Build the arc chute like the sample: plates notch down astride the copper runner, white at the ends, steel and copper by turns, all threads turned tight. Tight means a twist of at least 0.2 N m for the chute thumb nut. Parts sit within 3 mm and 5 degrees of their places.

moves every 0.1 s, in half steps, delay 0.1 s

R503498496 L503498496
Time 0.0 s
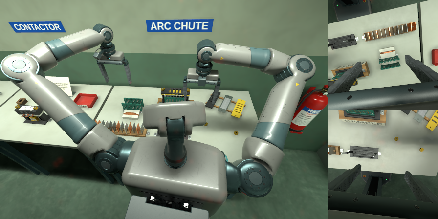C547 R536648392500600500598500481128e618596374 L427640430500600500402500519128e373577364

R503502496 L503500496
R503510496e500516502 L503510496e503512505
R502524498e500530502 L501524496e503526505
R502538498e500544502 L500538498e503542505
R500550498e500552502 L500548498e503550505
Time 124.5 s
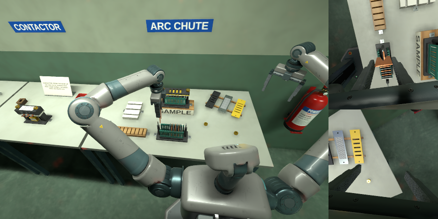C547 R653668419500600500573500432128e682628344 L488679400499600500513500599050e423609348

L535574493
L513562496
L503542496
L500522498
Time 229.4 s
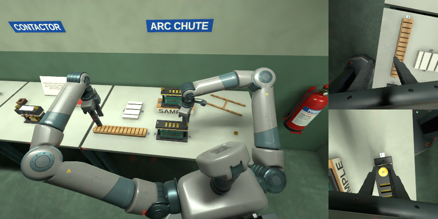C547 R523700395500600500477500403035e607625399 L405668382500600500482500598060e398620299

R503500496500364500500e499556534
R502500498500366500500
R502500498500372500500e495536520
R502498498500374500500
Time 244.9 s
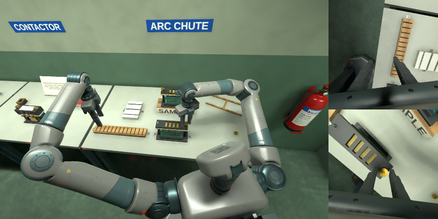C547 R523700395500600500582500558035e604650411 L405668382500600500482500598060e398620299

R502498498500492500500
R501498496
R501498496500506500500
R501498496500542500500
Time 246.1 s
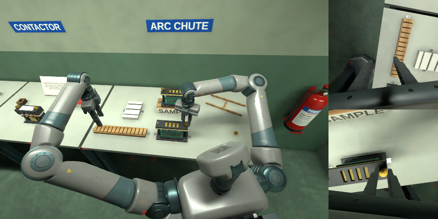C547 R523700395501600500581499441024e607635404 L405668382500600500482500598060e398620299

R499498496502634502500
R499498496502634502500
R498498498502634500500e497446467
R498498498500634500500
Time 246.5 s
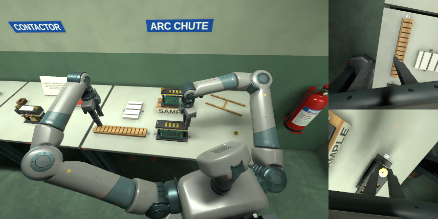C547 R523700395500600500513500401024e607626399 L405668382500600500482500598060e398620299

R498498498500634500500e492444460
R498498498502634502500
R498498498502634502500
R498498498502634500500e482444453
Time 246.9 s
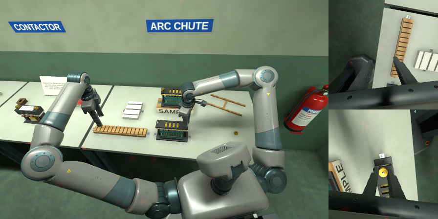C547 R523700395500600499437500423024e606616392 L405668382500600500482500598060e398620299

R498498498502630500500
R498496498502614500500
R500496498502594500500
R500496498500578500500
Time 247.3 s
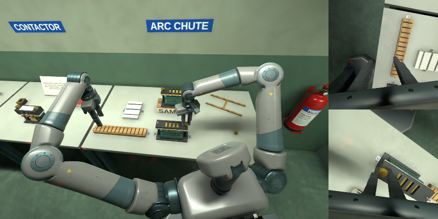C547 R523700395500600500401500486024e603607384 L405668382500600500482500598060e398620299

R500496498500572500500e480468467
R500496498500570500500
R500496498502568500500
R500496498502550500500
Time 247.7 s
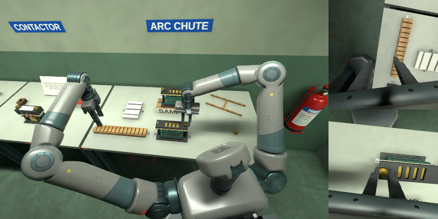C547 R523700395500600500404500528024e600602378 L405668382500600500482500598060e398620299

hold
hold
hold
R500496500500504502515
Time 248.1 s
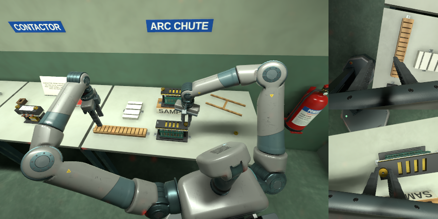C547 R523700395500600500410500543024e600601377 L405668382500600500482500598060e398620299

hold
R502498498
R504500499500502500500
R504498499
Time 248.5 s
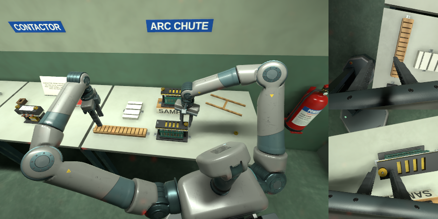C547 R522700395500600500410500544039e600601376 L405668382500600500482500598060e398620299

R502482498
R505466497
R529460498500494500500
R561466501500488500505
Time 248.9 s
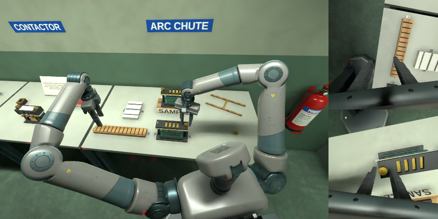C547 R523696395500600500410500543039e602600375 L405668382500600500482500598060e398620299

R594488503500482500500
R617512503500478500500
R627528502500474500500
R629532500500472500500e619532499
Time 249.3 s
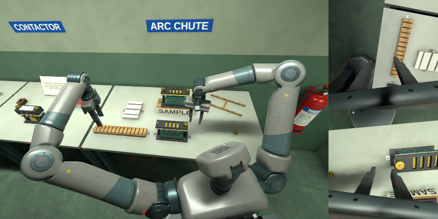C547 R542696396500600500405500532044e621602375 L405668382500600500482500598060e398620299

R629532502500472500500e620536495
R631532501500474500500e628554498
R631532501500474498500e635576505
R631534503500474498500e634584499
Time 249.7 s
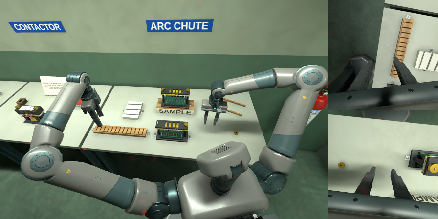C547 R565702397499600500401499515044e644611375 L405668382500600500482500598060e398620299

R631534505500474498500
R629534502500474498500e628596482
R629534500500472498500
R629534502500472500500
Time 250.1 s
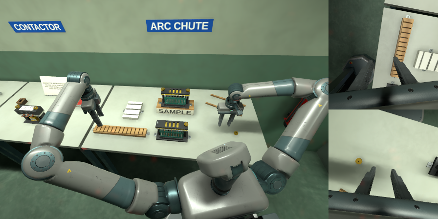C547 R588708398499600500400499499044e668628372 L405668382500600500482500598060e398620299

R617544503500474500500
R597556502500478498500e579598471
R567566499e552586489
R538568499e530562500
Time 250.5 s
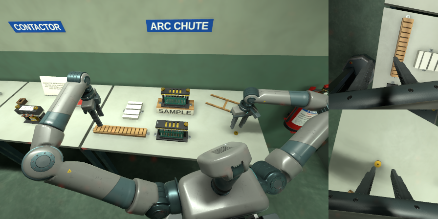C547 R606718398499600500401499485044e684646365 L405668382500600500482500598060e398620299

R516556498
R506542499
R500522498500500500500
hold
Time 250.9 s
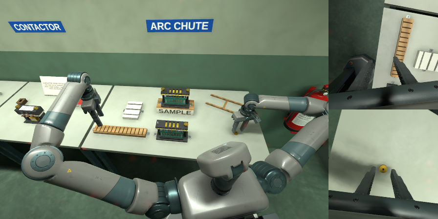C547 R608726399500600500401500484044e686651366 L405668382500600500482500598060e398620299

R500500498
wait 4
R500500500
hold
hold
hold
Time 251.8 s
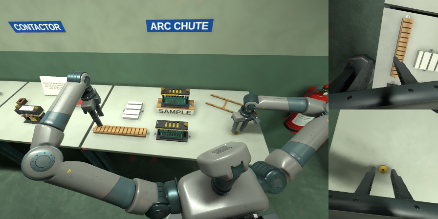C547 R608727399500600500401500484044e686651366 L405668382500600500482500598060e398620299

R500508498
R501518496
R501526496
R501530496
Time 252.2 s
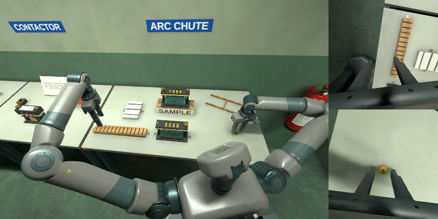C547 R608730398500600500401500484044e686652367 L405668382500600500482500598060e398620299

R500526498e501522510
R500520498500500500475e501522510
Re501518508
hold
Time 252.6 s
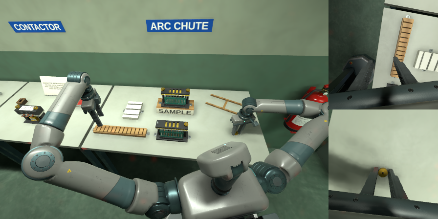C547 R608733398500600500401500484024e686655368 L405668382500600500482500598060e398620299

hold
R500498498
R500484498500500500494
R498462498
R488428498
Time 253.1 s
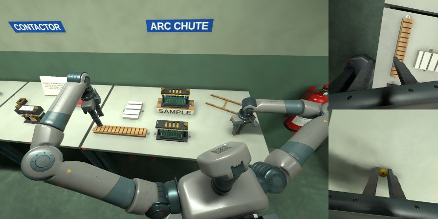C547 R608732398500600500401500484024e687655368 L405668382500600500482500598060e398620299

R472404498500496500500
R451402501500484500500e457434520
R437418501500468500500
R431442502500442500500
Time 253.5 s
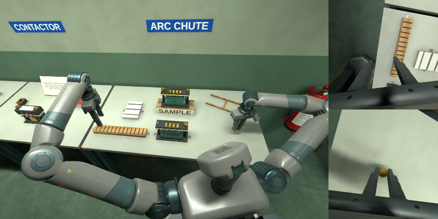C547 R602717399500600500402500479024e680645370 L405668382500600500482500598060e398620299

R429460502500422500500
R415468502500408500500e427464556
R398468504500404500500e410462566
R382466503500402502500e397462568
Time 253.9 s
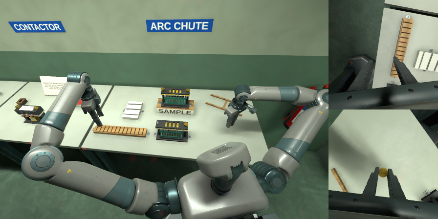C547 R588709399500600500423500436024e668638380 L405668382500600500482500598060e398620299

R376466503500402502500e391470569
R376466505500402502500e388478565
R378466505500404502500e384484560
R378468505500404502500e383490556
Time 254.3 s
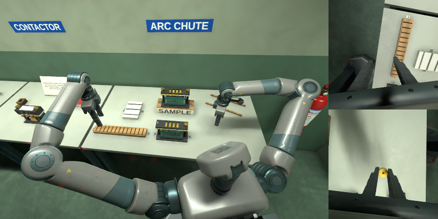C547 R566703400501600500473500404024e647633391 L405668382500600500482500598060e398620299

R378466503500404502500e381496552
R378466503500402502500e380500548
R378466503500402502500
R378466505502402502500
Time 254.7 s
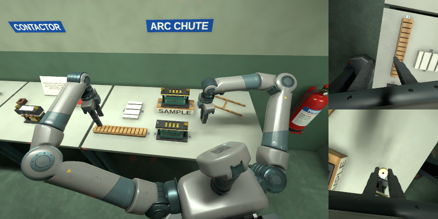C547 R544698401501600499532499405024e626632400 L405668382500600500482500598060e398620299

R378468505502402502500
R380466505502402502500e374512522
R380466505502404500500e373512514
R380466503502404500500e372512506
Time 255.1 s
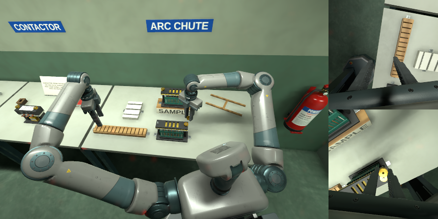C547 R522692402500600500580500440024e603634404 L405668382500600500482500598060e398620299

R378466503500402502500e369516499
R378466505500402502500
R382468505500402502500
R396472503502402502500e387494472
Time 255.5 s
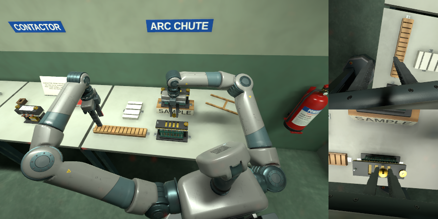C547 R500686403500600499600500496024e580636403 L405668382500600500482500598060e398620299

R411480503502406502500e404492468
R423496501504422503500
R431518502502444502500
R447542503502468500500
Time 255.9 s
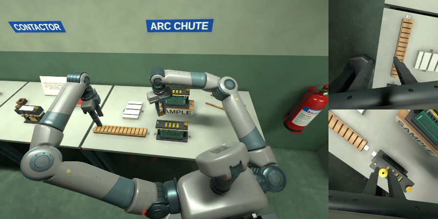C547 R483684403500600499588500548024e564637398 L405668382500600500482500598060e398620299

R467558501
R486554500
R498540498
R503520496
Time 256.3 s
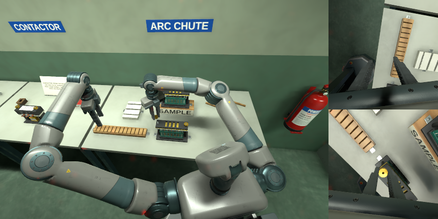C547 R477693404501600500583500556024e560642399 L405668382500600500482500598060e398620299

R503508496
hold
hold
hold
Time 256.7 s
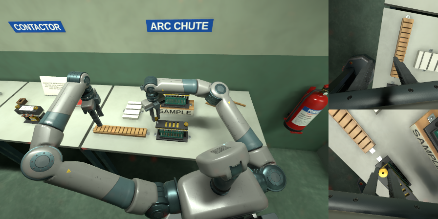C547 R477695404500600500583500556024e560643399 L405668382500600500482500598060e398620299

hold
hold
R504496499
R506496499
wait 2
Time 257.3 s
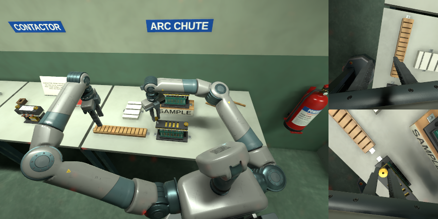C547 R477695404500600500583500556024e561643399 L405668382500600500482500598060e398620299

hold
R508500489
R513504480
R515504478
R512504484
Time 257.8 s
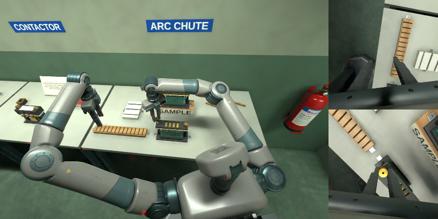C547 R478695402500600500583500556024e563643400 L405668382500600500482500598060e398620299

hold
hold
hold
hold
